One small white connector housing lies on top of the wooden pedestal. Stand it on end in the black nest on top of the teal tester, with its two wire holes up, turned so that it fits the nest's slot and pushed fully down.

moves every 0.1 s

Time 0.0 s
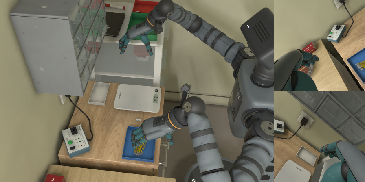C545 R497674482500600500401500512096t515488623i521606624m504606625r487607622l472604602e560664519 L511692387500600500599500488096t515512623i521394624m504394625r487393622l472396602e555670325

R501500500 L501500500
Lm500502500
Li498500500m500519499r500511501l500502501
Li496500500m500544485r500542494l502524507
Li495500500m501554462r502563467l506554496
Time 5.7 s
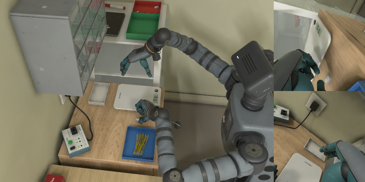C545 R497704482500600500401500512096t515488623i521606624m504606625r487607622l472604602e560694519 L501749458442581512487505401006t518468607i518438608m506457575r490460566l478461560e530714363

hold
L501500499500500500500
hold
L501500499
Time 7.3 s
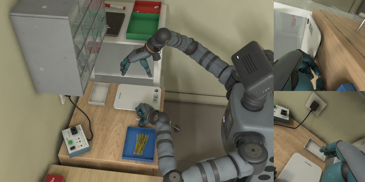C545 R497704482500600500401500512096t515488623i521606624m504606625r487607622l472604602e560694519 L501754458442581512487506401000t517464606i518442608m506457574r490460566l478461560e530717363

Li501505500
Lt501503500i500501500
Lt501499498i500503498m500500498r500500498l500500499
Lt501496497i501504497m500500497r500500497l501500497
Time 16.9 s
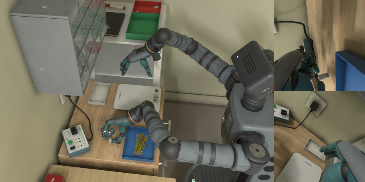C545 R497704482500600500401500512096t515488623i521606624m504606625r487607622l472604602e560694519 L468750425462560430588500452010t517471606i518435608m507456574r490460566l478460559e528700384

L501501499489500506500
L501500499494500504500
hold
hold
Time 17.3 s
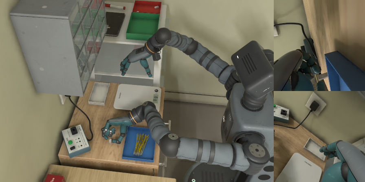C545 R497704482500600500401500512096t515488623i521606624m504606625r487607622l472604602e560694519 L468750425459553426588500452010t517471606i518435608m507456574r490460566l478460559e528701388

hold
hold
L501500498
L500500498
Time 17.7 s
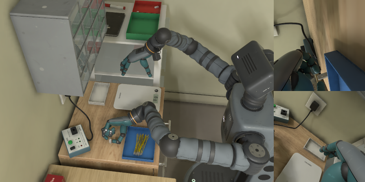C545 R497704482500600500401500512096t515488623i521606624m504606625r487607622l472604602e560694519 L468750424459553426588500452010t517471606i518435608m507456574r490460566l478460559e528701387

hold
hold
hold
L501500499t500495501i500505500
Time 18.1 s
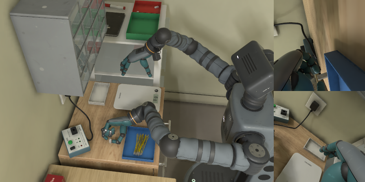C545 R497704482500600500401500512096t515488623i521606624m504606625r487607622l472604602e560694519 L468750424459553426588500452010t517471606i518435608m507456574r490460566l478460559e528701387

hold
Li501505500
Lt500498500i501506500
hold
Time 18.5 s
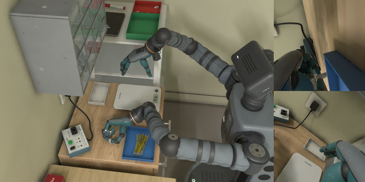C545 R497704482500600500401500512096t515488623i521606624m504606625r487607622l472604602e560694519 L468750424459553426588500452001t517466607i519443609m507456574r490460566l478460559e528701387

Lt500498499i500506499
Lt500501499i500502499
Lt501499498i501502498m500500497r500500498l501500498
Lr500500497
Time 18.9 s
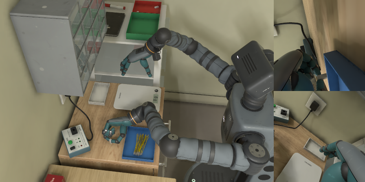C545 R497704482500600500401500512096t515488623i521606624m504606625r487607622l472604602e560694519 L468750424459553426588500452001t517467606i519445608m507456573r490460565l479460559e528701387

Lt501496499i501503499m500500497r500500497l500500497
Lt500497499i500503499m500500497r500500497
Lm500500497r500500497l500500498
Lm500500497l500499498
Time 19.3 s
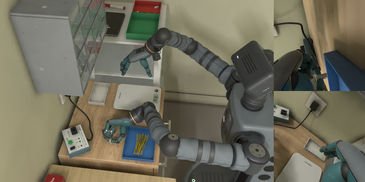C545 R497704482500600500401500512096t515488623i521606624m504606625r487607622l472604602e560694519 L468750424459553426588500452000t518465606i519445608m507456569r490460561l478460555e528701387

L501498499m500500497r500499498
L500490499500501500500
L499480499499503500500e501486498
L497471500497506501500
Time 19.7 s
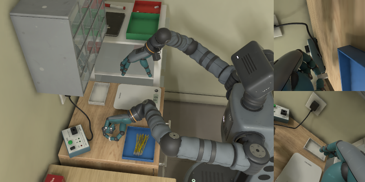C545 R497704482500600500401500512096t515488623i521606624m504606625r487607622l472604602e560694519 L467744424456552426586500449000t518465606i519445608m507456566r490459560l478459554e528698386

L492465501496509502500
L485469503495513502500
L477476505494515502500
L470483506494516503500
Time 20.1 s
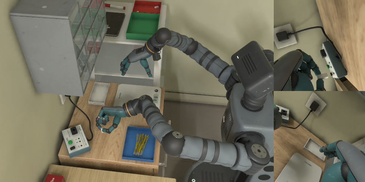C545 R497704482500600500401500512096t515488623i521606624m504606625r487607622l472604602e560694519 L458731427441544433574497433000t518465606i519445608m507456566r490459560l478459554e529692383

L467489507493517503500
L464494506493517503500
L462498507493517503500e499508506
L462500508493517503500e499510511
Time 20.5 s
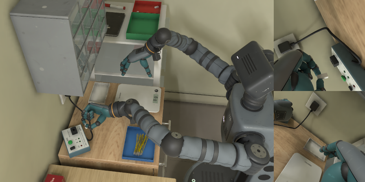C545 R497704482500600500401500512096t515488623i521606624m504606625r487607622l472604602e560694519 L441728431424535445555491417000t518465606i519445608m507456566r490459560l478459554e529693383

L464502508494517503500
L471508506495514502500
L480515504496510502500
L490516502499506501500
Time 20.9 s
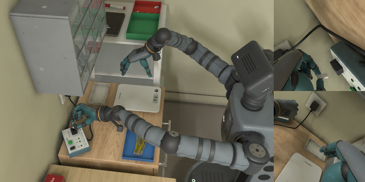C545 R497704482500600500401500512096t515488623i521606624m504606625r487607622l472604602e560694519 L428733434414529458540486409000t518465606i519445608m507456566r490459560l478459554e528700389

L498514500
L502507499
L502502499500500501500
L502500498
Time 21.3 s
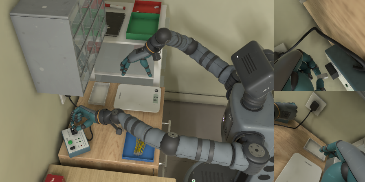C545 R497704482500600500401500512096t515488623i521606624m504606625r487607622l472604602e560694519 L428735434414529459539486409000t518465606i519445608m507456566r490459560l478459554e528702390

hold
hold
Li501504498r500499499
hold
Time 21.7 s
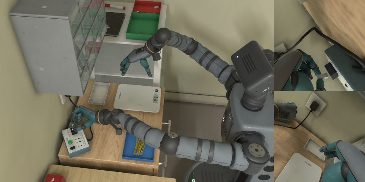C545 R497704482500600500401500512096t515488623i521606624m504606625r487607622l472604602e560694519 L428735434414529459539486409000t518465606i519445608m507456566r490459559l478459554e528703390

hold
L503499498
hold
L502499499
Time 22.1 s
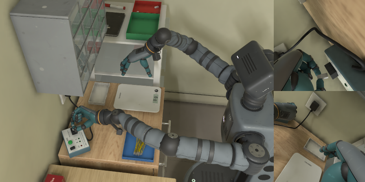C545 R497704482500600500401500512096t515488623i521606624m504606625r487607622l472604602e560694519 L428735434414529459539486409000t518465606i519445608m507456566r490458559l478459554e528702389

hold
hold
L502501500501501499500
L502501500502501498500
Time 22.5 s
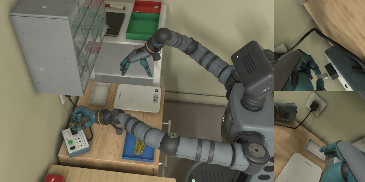C545 R497704482500600500401500512096t515488623i521606624m504606625r487607622l472604602e560694519 L428736434414530460538487409000t518465606i519445608m507456566r490458559l478459554e528702390

L502501500502501499500
L502501501
L503502501
L503501501501500500500t500498500
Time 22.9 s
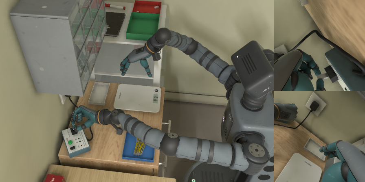C545 R497704482500600500401500512096t515488623i521606624m504606625r487607622l472604602e560694519 L428736435413531461537488408000t518465606i519445608m507456566r490458559l478459554e528703390

L502501498505500497500
L501501497510500494500
L500500496513500494500
L500500495513500494500
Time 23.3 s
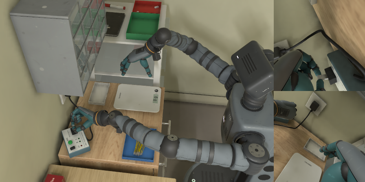C545 R497704482500600500401500512096t515488623i521606624m504606625r487607622l472604602e560694519 L428737435416543466537499407000t517466607i519445608m507456566r490458559l478459554e528703388

L500501495512500494500
L501501496512500494500
L501500496507500496500
L502499497502500499500
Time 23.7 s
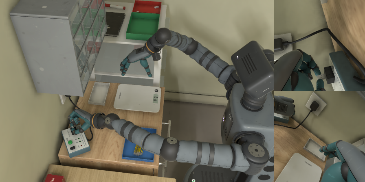C545 R497704482500600500401500512096t515488623i521606624m504606625r487607622l472604602e560694519 L427738434420554473537508408000t517466607i519445608m507456566r490458559l478459554e528704386

hold
hold
L502501499
L503503499
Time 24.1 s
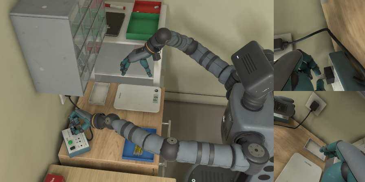C545 R497704482500600500401500512096t515488623i521606624m504606625r487607622l472604602e560694519 L427739434420553473537509408000t517466607i519445608m507456566r490458559l478459554e528704386

L503504499
L502503499
L503502499
hold
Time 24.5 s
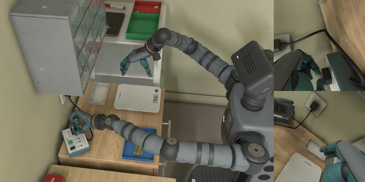C545 R497704482500600500401500512096t515488623i521606624m504606625r487607622l472604602e560694519 L427740434420553473537509408000t517466607i519445608m507456566r490458559l478459554e528705386

hold
hold
hold
Li500502499
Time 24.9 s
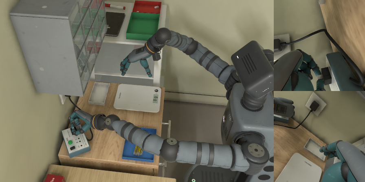C545 R497704482500600500401500512096t515488623i521606624m504606625r487607622l472604602e560694519 L428740434420553473537509408000t517466607i519445608m507456566r490458559l478459554e528705386

Lt500499500i500501500
Lt500501500i500499500
Lt500502500i500499500
Lt500502500i500498500
